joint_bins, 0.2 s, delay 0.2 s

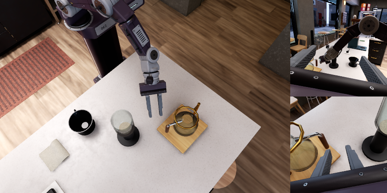R joints -8 59 84 90 -32 121, 648 -245 1001, 58 -45 -68, -58 -82 5, 36. L joints 41 15 131 71 97 22, 362 128 1297, 37 -93 -7, -92 -35 -17, 110. Torso joints 772. Camera 877 -487 1849, -34 29 -90, 70 71 -4

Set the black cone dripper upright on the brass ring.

136 124 144 136 119 123 100 128 128 128 128 128 128 255 128
